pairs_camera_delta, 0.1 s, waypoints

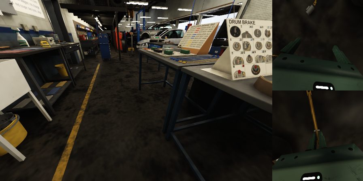R 302 933 308, 13 77 63, 97 -24 9, 9. L 34 733 488, 52 80 31, -70 60 -38, 110. Base. Head 14 31. Camera 1048, 0 -86 -51

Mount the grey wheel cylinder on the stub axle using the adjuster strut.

R: position x=-2 y=-1 z=+9 rotation rx=+0.4 ry=+0.0 rz=+0.0 grip=-9 | L: position x=+0 y=+0 z=+0 rotation rx=+0.4 ry=+0.7 rz=+0.2 | base forward=+0 left=+0 turn_left=+0.0
